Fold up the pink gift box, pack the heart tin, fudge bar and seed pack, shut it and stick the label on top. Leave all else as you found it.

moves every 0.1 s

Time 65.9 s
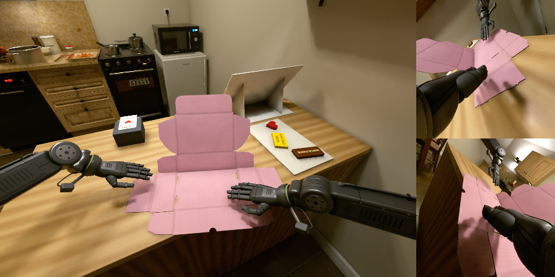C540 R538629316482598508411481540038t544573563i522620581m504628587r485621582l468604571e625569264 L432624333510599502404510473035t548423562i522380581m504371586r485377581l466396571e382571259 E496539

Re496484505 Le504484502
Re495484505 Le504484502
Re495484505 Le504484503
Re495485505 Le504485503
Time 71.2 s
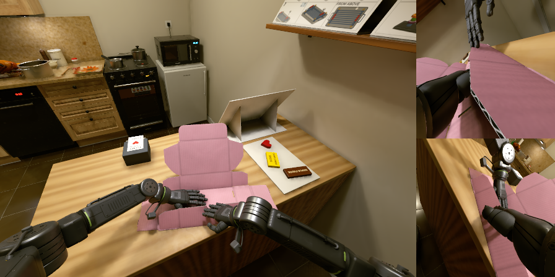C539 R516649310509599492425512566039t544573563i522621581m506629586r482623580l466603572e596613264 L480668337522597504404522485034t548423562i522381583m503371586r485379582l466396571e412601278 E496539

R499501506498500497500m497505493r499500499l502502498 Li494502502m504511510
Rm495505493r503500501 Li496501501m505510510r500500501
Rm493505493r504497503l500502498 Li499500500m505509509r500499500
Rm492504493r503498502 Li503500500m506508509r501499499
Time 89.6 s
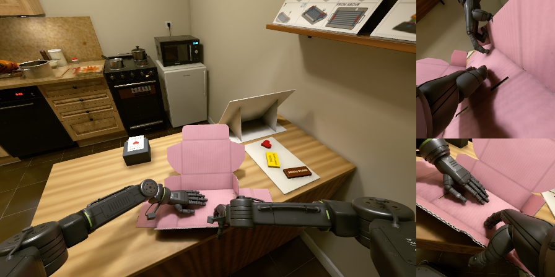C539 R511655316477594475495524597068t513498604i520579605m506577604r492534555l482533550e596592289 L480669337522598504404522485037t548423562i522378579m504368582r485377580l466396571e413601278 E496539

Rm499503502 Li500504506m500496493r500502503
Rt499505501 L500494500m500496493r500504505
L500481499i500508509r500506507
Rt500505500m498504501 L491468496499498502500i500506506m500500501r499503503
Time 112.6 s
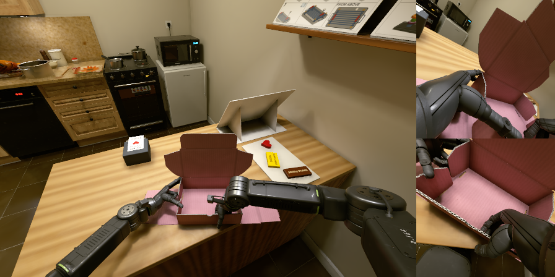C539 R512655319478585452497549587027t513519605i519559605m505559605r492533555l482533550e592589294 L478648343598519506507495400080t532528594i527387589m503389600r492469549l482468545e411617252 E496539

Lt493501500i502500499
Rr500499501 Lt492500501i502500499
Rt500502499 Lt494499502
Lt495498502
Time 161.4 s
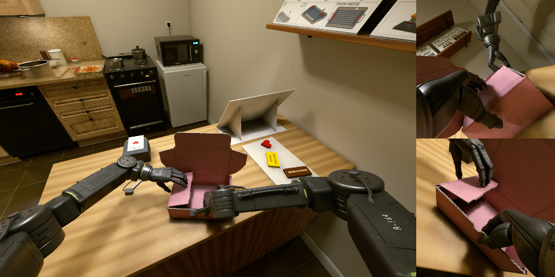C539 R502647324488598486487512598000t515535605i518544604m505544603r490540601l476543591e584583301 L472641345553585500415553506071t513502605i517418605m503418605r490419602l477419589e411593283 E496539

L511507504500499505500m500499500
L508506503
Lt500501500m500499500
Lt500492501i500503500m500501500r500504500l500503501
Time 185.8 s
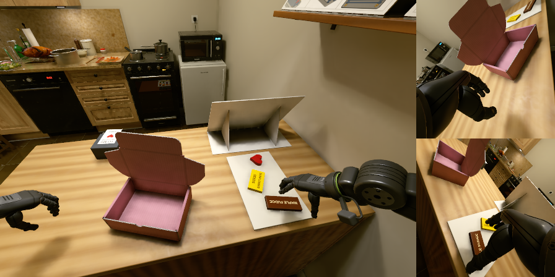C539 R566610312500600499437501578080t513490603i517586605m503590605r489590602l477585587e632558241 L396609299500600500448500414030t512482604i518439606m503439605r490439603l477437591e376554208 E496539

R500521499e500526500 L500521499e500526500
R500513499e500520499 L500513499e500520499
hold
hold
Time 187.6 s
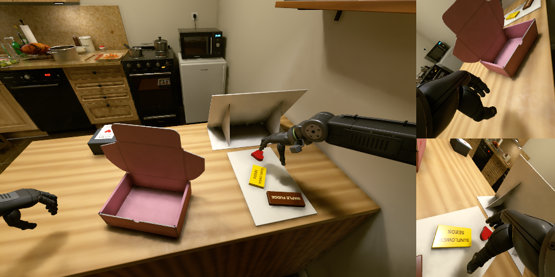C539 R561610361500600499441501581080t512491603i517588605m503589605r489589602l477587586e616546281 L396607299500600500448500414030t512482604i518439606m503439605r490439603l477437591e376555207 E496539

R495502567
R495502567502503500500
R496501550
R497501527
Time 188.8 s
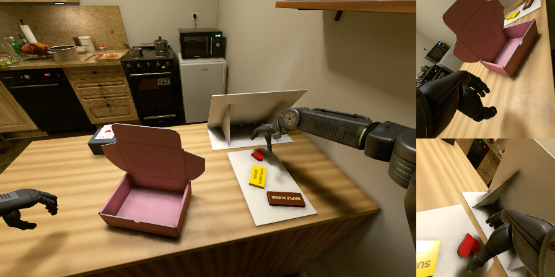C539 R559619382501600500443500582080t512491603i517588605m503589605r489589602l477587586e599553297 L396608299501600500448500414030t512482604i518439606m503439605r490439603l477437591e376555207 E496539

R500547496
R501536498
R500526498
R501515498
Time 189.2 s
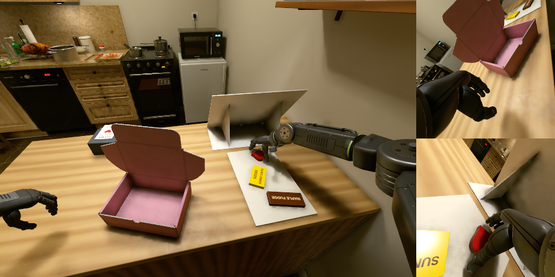C540 R559632382500600500443500582080t512491603i517588605m503589605r489589602l477587586e597560298 L396608299500600500448500414030t512482604i518439606m503439605r490439603l477437591e376555207 E496539

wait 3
R500499499
hold
Rt500506501i500492501m500495500r500495500l500496502
Rt500511501i500486501m500489500r500489500l500492504
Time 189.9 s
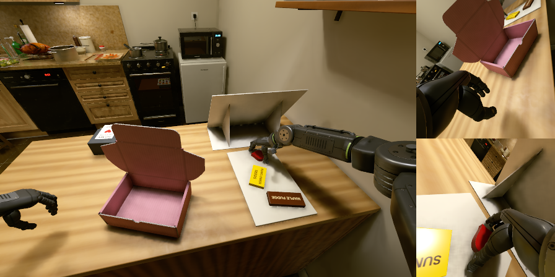C540 R559633382500600500443500582080t512492604i517586605m503587605r489588602l477586587e597561298 L396608299500600500448500414030t512482604i518439606m503439605r490439603l477437591e376555207 E496539

Rt501511501i500487500m500488500r500489500l500492504
Ri500490500m500488500r500489500l500493503
Rt500505500i500489500m500488500r500489500l500490502
Ri500488500m500488500r500489500l500489501
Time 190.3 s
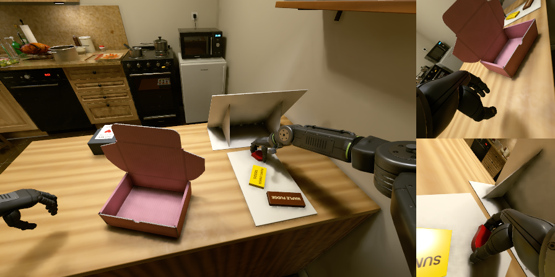C540 R559633382500600500443500582053t513504606i517570606m503572605r489573602l477575592e597561298 L396608299500600500448500414030t512482604i518439606m503439605r490439603l477437591e376555207 E496539

Rt500503498i500489500m500488500r500488500l500488500
Rt500498500i500499500m500494500r500492500
Rt501509500i500499499m500501499
Rt501520500i500496499m500502499
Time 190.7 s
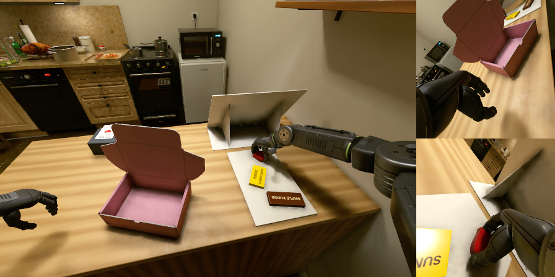C540 R559633382500600500443500582050t513501604i517564605m503564606r489563603l477563592e597561298 L396608299500600500448500414030t512482604i518439606m503439605r490439603l477437591e376555207 E496539

Rt501527498i500490498m500500499
Rt500523498i500489498m500497499
Rt499523497i500485497m500493499r501496499l500497500
hold
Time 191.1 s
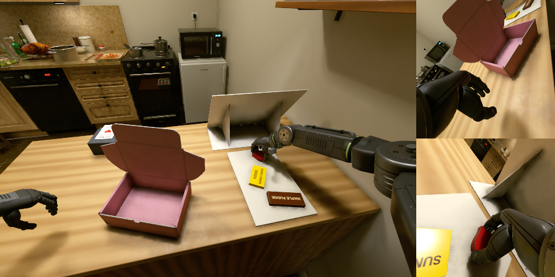C540 R559633382500600500443500582047t514505605i517565605m503565605r489565603l477562592e597561298 L396608299500600500448500414030t512482604i518439606m503439605r490439603l477437591e376555207 E496539

hold
hold
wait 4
R501494499
R501485499
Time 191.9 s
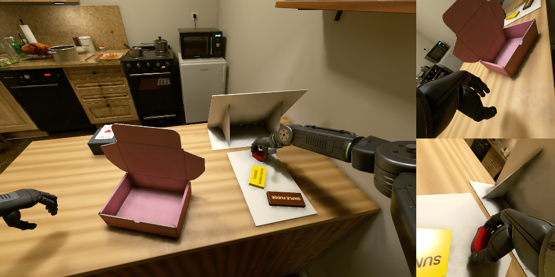C540 R559633382500600500443500582047t513505605i518564605m503565605r490565603l477560592e597561298 L396608299500600500448500414030t512482604i518439606m503439605r490439603l477437591e376555207 E496539

R500472499
R500461499
R500453499t498524497e505475496
R500450499
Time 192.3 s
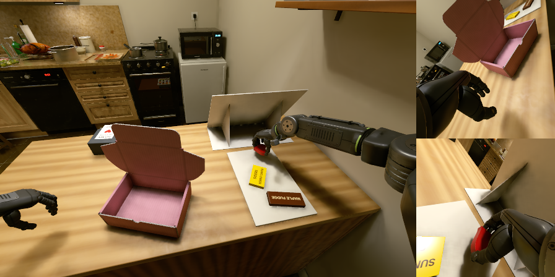C540 R559621382500600501443500582047t513505605i518564605m503565605r490565603l477560592e599555297 L396608299500600500448500414030t512482604i518439606m503439605r490439603l477437591e376555207 E496539

R501449499
R501450499
R500459498
R500476498
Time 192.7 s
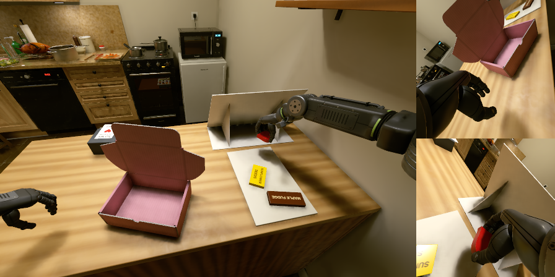C540 R559603382500600501443500582047t512505605i518564605m503565605r490565603l477560592e601547295 L396607299500600500448500414030t512482604i518439606m503439605r490439603l477437591e376555207 E496539

hold
hold
R501499500t501524498r500496499
hold
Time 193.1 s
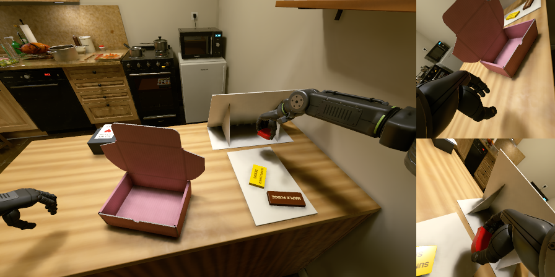C540 R559601382500600500443500582047t512505605i518564605m503565605r490565603l477560592e601546295 L396607299500600500448500414030t512482604i518439606m503439605r490439603l477437591e376555207 E496539

hold
R488500481500497500500e507495494
R476502464500493500500e513490488
R467502450500490500500e516489485
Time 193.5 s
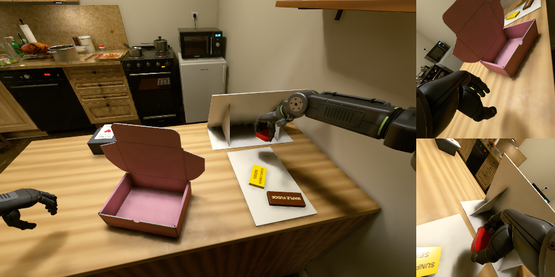C540 R555602377501600501441500581047t512505605i518564605m503565605r489565602l477560592e603545293 L396607299501600500448500414030t512482604i518439606m503439605r490439603l477437591e376555206 E496539

R465503447500489501500e514491486
R464503446499488501500
R465503447499488501500
R465503447499489500500
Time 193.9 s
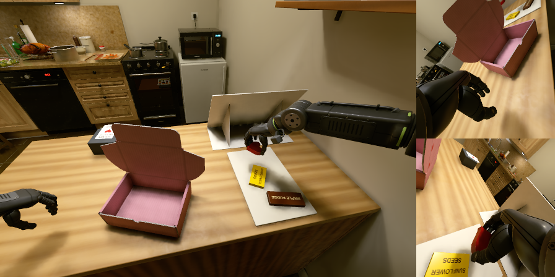C539 R543603359500600501430500572047t512505605i518564605m503565605r489565602l477560592e608542288 L396607299501600500448500414030t512482604i518439606m503439605r490439603l477437591e376555207 E496539

R464503447499489500500
R464503447499489500500e500493498
R464503447499488501500e498493500
R465503447499488501500
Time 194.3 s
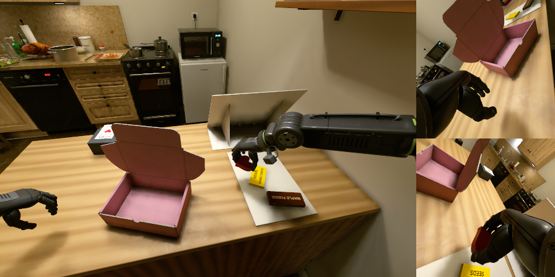C539 R530604341500600501422500562047t512505605i518564605m503565605r489565602l477560592e609540287 L396607299500600500448500414030t512482604i518439606m503439605r490439603l477437591e376555207 E496539

R465503447499488500500
R464503447499489500500
R464503447499489500500
R465503447499489501500t502524497m501495499
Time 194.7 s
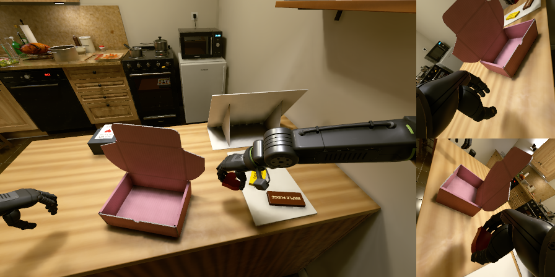C539 R518605323501600500414500551047t512505605i518564605m503565605r489565602l477560592e606538290 L396607299500600500448500414030t512482604i518439606m503439605r490439603l477437591e376555207 E496539

R464503450500489501500e479497517
R457503466500489501500
R449502485500488500500
R442502500499488500500
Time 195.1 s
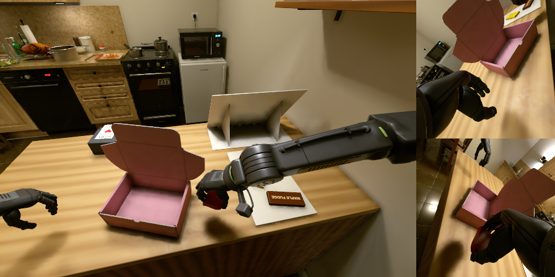C539 R503606310500600501408500539047t513505605i518564605m504565605r489565602l477560592e595537298 L396607299500600500448500414030t512482604i518439606m503439605r490439603l477437591e376555207 E496539

R439501507499489500500
R438501509500489501500e440499524
R439500509500489501500e440501519
R440500510501489501500e441505515
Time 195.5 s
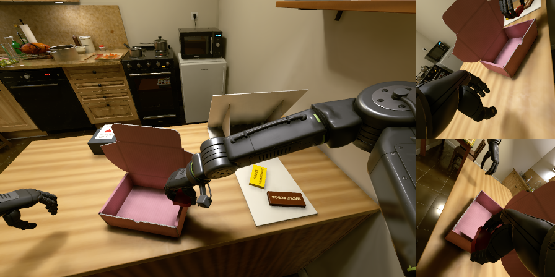C540 R481607313501600499403501526047t513505605i518564605m504565605r489565602l477560592e574537307 L396608299500600500448500414030t512482604i518439606m503439605r490439603l477437591e376555207 E496539

R443500509501490501500e446509511
R460500506501493502500e462510507
R480500503e481506503
hold
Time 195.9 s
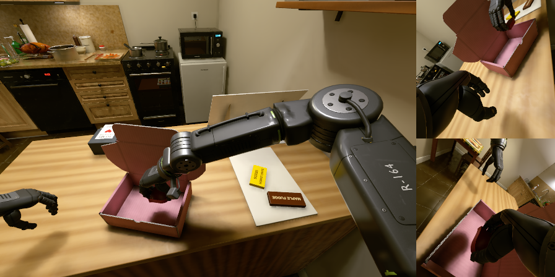C540 R466608315501600500401501516047t513505605i518564605m504565605r489565602l477560592e560540309 L396608299501600500448500414030t512482604i518439606m503439605r490439603l477437591e377555207 E496539

hold
hold
R501499500
Rt499524497
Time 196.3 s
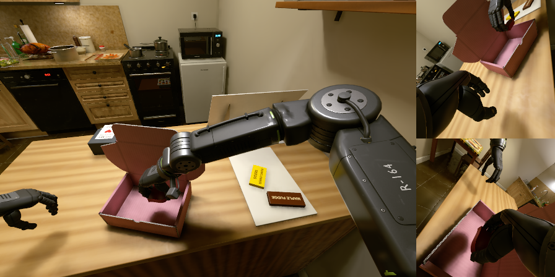C539 R466608315500600500401500516047t513505605i518564605m504565605r489565602l477560592e560540310 L396608299500600500448500414030t512482604i518439606m503439605r490439603l477437591e376555207 E496539

R502506502
R503517506500501500500
R504530508
R503539506
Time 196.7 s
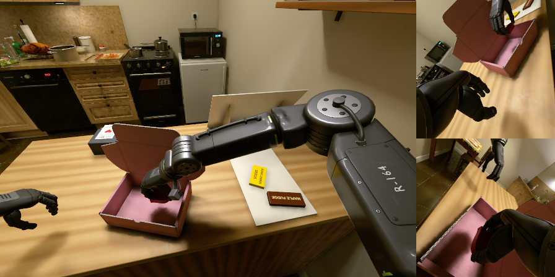C539 R466613317500600500401500517047t512505605i518564605m504565605r489565602l477560592e559543310 L396608299501600500448500414030t512482604i518439606m503439605r490439603l477437591e376555207 E496539

R502544503e493524503
R502545502
R502541501
R501532500
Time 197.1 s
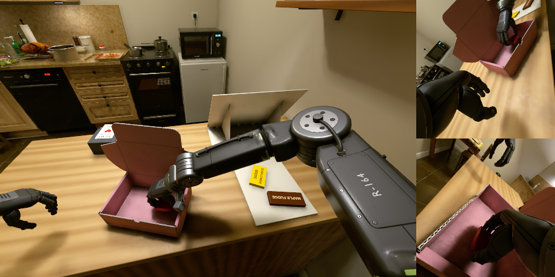C540 R466628319500600500401500517047t512505605i518564605m504565605r489565602l477560592e557552311 L396607299501600500448500414030t512482604i518439606m503439605r490439603l477437591e376555207 E496539

R501520499
hold
R501503499
R501500499t501524497r501496499
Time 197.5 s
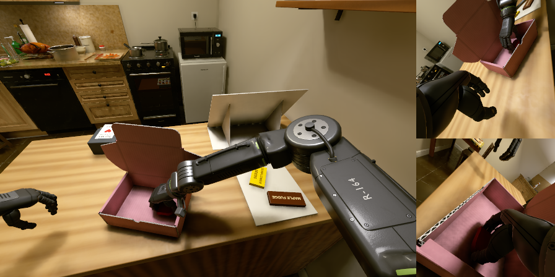C540 R466633319500600500401500517047t512505605i518564605m504565605r489565602l477560592e556556311 L396607299501600500448500414030t512482604i518439606m503439605r490439603l477437591e376555207 E496539

hold
hold
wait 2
R502498499
hold
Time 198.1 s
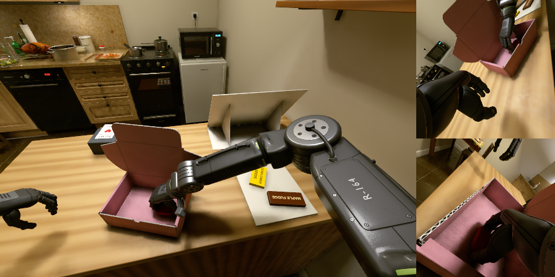C540 R467633319500600500401500517047t513505605i518564605m504565605r490565602l477560592e556556311 L396607299501600500448500414030t512482604i518439606m503439605r490439603l477437591e376555207 E496539

hold
hold
Rt501518499i499490498m500496499r500498500
Rt500506500i500497500m500499500r500499500
Rt500499500i500501500m500501500r500501500l500501500
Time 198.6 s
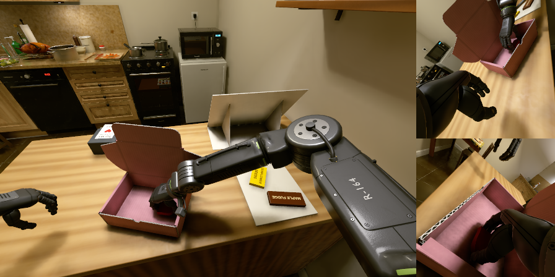C540 R467633319500600500401500517048t513504605i518565605m504565605r490565602l477560592e556556311 L396607299501600500448500414030t512482604i518439606m503439605r490439603l477437591e376555207 E496539

Rt500499500i500501500m500501500r500501500l500502500
Rt500499500i500502500m500502500r500502500l500503500
Rt500498500i500502500m500503500r500503500l500503500
Rt500496500i500504500m500504500r500504500l500504500
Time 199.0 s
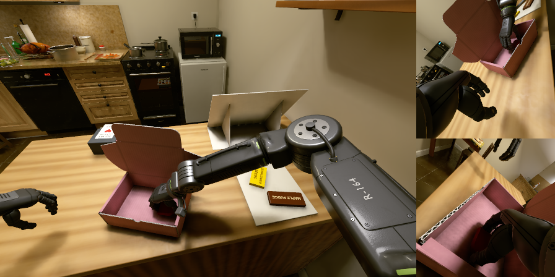C539 R467633319500600500401500517053t513501605i518567605m504568605r490568602l476564592e556556311 L396607299501600500448500414030t512482604i518439606m503439605r490439603l477437591e376555207 E496539

Rt500497500i500505500m500505500r500505500l500505500
Rt500501500i500507500m500506500r500506500l500509500
Rt500504500l501509500
Rt500505500
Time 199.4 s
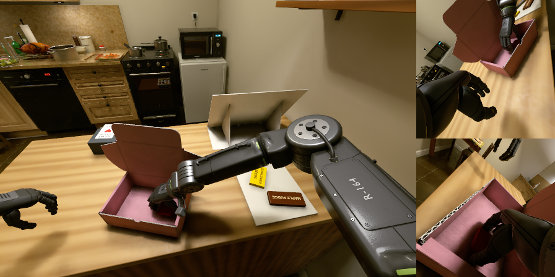C539 R467633319500600500401500517059t513502605i518574605m504574605r490574602l477574592e556556311 L396607299501600500448500414030t512482604i518439606m503439605r490439603l477437591e376555207 E496539

hold
R501498499l500501500
R501490499l500502500
R501480499
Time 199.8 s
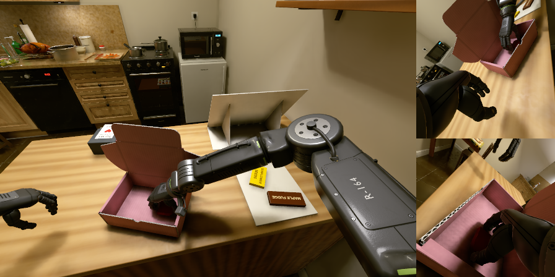C540 R467631319500600500401500517058t513504605i518574605m504575605r490575602l477576591e557555311 L396607299501600500448500414030t512482604i518439606m503439605r490439603l477437591e376555207 E496539

R501471498
R501467498e501478499
R500465498e502475498
R500463497
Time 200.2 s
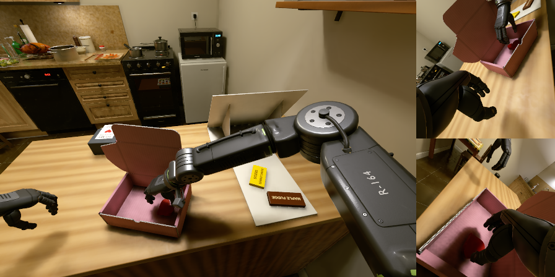C539 R467621319500600500401500517057t513504605i518574605m504575605r490575602l477575592e558548311 L396608299501600500448500414030t512482604i518439606m503439605r490439603l477437591e376555207 E496539

R500454493
R500448489
R500460490
R500479494
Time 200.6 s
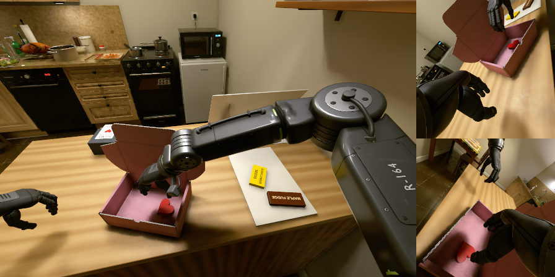C539 R466605316500600501402500517057t513504605i518574605m504575605r490575602l477575592e560539309 L396607299501600500448500414030t512482604i518439606m503439605r490439603l477437591e376555207 E496539

hold
hold
hold
hold
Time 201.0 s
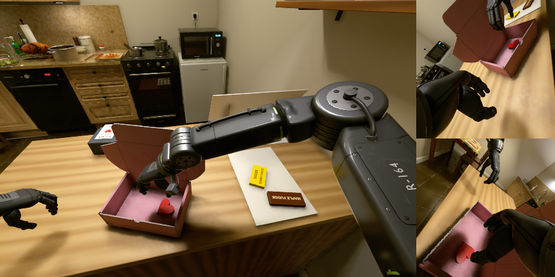C540 R466605316500600500401500517057t513504605i518574605m504575605r490575602l477575592e561538309 L396608299501600500448500414030t512482604i518439606m503439605r490439603l477437591e376555207 E496539

Re502514503
Re505529505
Re509540505
Re506546504
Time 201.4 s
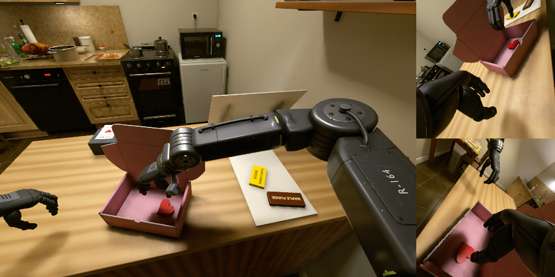C539 R466605316500600500401500517057t513504605i518574605m504575605r490575602l477575592e562546310 L396608299501600500448500414030t512482604i518439606m503439605r490439603l477437591e376555207 E496539

Re503541502
hold
hold
Re498504500
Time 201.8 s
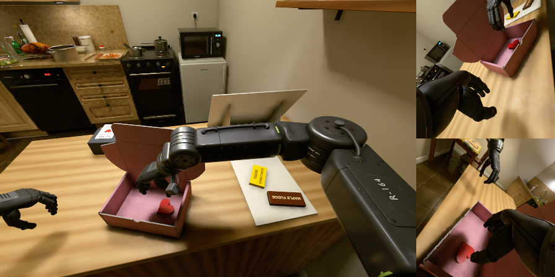C540 R466604316500600500401500517057t513504605i518574605m504575605r490575602l477575592e564556311 L396607299501600500448500414030t512482604i518439606m503439605r490439603l477437591e376555207 E496539

hold
hold
hold
R520500495500508500500t500494500i500506500m500505500r500506500l499506498
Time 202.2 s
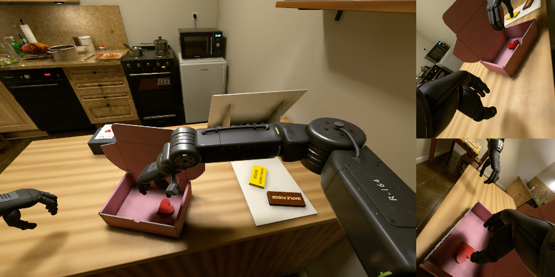C540 R466605316500600500402500517058t513504605i518575605m504575605r490575602l477575592e564557311 L396607299501600500448500414030t512482604i518439606m503439605r490439603l477437591e376555207 E496539

R538501491500515500500t500491500i500509500m500509500r500509500l500507497
R553501487500520500500l500507497
R556501486500521500500l500505498
R556502486500522500500
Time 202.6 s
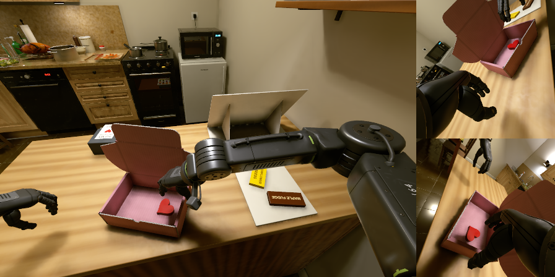C539 R483605312499600501408499540075t513495605i518583605m504583605r490583602l477582589e578556308 L396607299501600500448500414030t512482604i518439606m503439605r490439603l477437591e376555207 E496539

R555502488500522500500
R554502493499522499500
R555502499499521499500
R555503505499521499500
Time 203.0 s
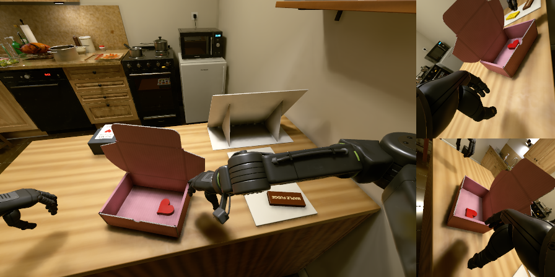C539 R502606310499600500422499562075t513495605i518583605m504584605r490584602l477584588e595558300 L396607299501600500448500414030t512482604i518439606m503439605r490439603l477437591e376555207 E496539

R555504510500522499500e541498471
R555504513500522499500
R555503515500522499500
R555503515500522499500
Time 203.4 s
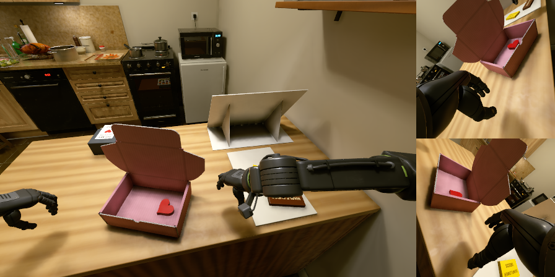C539 R521607315500600500441499581075t513495605i518583605m504584605r490584602l477584588e609558289 L396608299501600500448500414030t512482604i518439606m503439605r490439603l477437591e376555207 E496539

R554503515500522500500
R554503515500522500500
R554503514500521500500
R555503514500521499500
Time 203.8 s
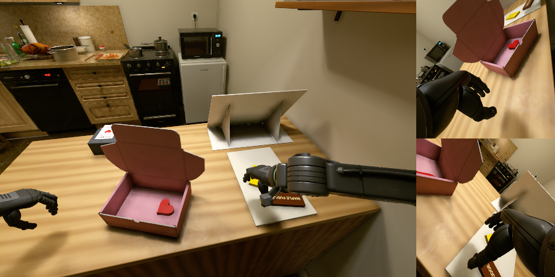C539 R540609321499600500464499593075t513495605i518583605m504584605r490584602l477584588e620559276 L396608299501600500448500414030t512482604i518439606m503439605r490439603l477437591e376555207 E496539

R555503515500522499500
R554503515500522499500
R554503515500522499500
R553503514500521500500
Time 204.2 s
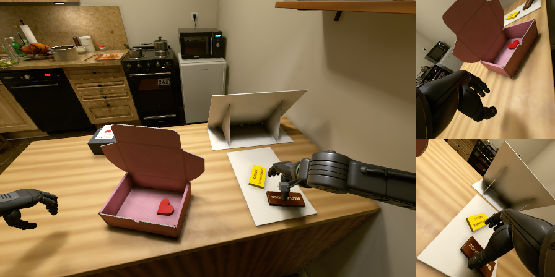C539 R559610326500600500490500600075t513495605i518583605m504584605r490584602l477584588e626559265 L396608299501600500448500414030t512482604i518439606m503439605r490439603l477437591e376555207 E496539

R550502513500520500500
R535501509500514500500
R518500504
hold
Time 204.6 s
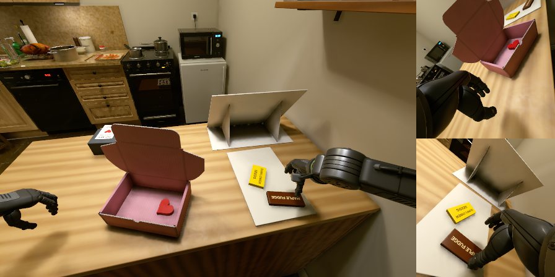C539 R570610330499600500506500600075t513495605i518583605m504584605r490584602l477584588e628558259 L396608299500600500448500414030t512482604i518439606m503439605r490439603l477437591e375555207 E496539

hold
R500500499
hold
hold
R500500499
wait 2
R500522498
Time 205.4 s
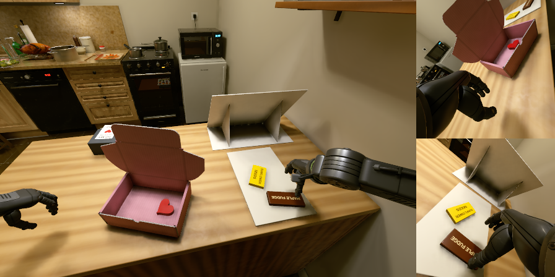C539 R570611330500600500506500600075t513495605i518583605m504584605r490584602l477584588e628558259 L396608299500600500448500414030t512482604i518439606m503439605r490439603l477437591e376555207 E496539

R501542497
R501553497500499500500e497509508
R501547498
R501536499
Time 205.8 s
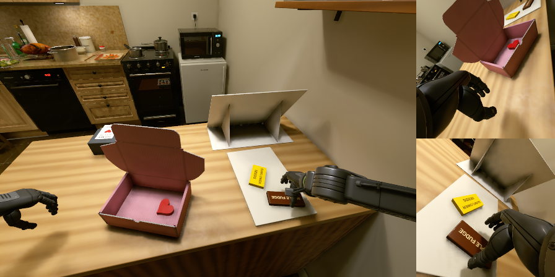C539 R570626329500600500505500600075t513495605i518583605m504584605r490584602l477584588e627561261 L396608299500600500448500414030t512482604i518439606m503439605r490439603l477437591e376555207 E496539

R501526498
R501514499
hold
R500501499
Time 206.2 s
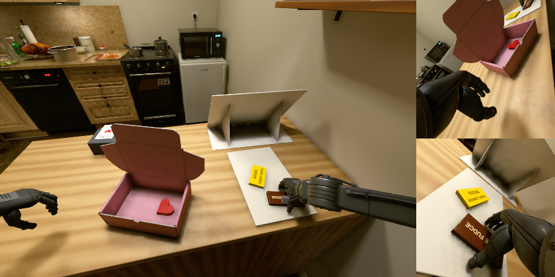C539 R570633329500600500505500600075t513495605i518583605m504584605r490584602l477584588e626563262 L396607299500600500448500414030t512482604i518439606m503439605r490439603l477437591e376555207 E496539

hold
hold
Rt500505500i500495500m500495500r500495500l500496502
Rt500511500i500489500m500489500r500489500l500491504
Rt500511500i500489500m500488500r500488500l500490503
